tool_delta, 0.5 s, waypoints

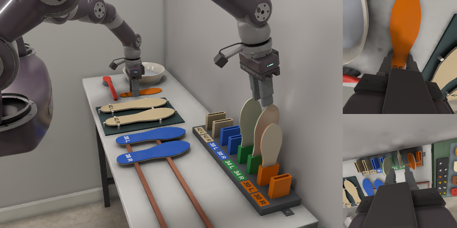R 227 346 764, 24 97 9, 34 1 -94, 28. L -160 584 1351, 0 100 1, 33 1 -95, 41. Base. Camera 598, 0 46 89, 100 0 0

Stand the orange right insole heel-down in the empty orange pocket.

R500500492500500500500 L500500502500500500495 B500500500
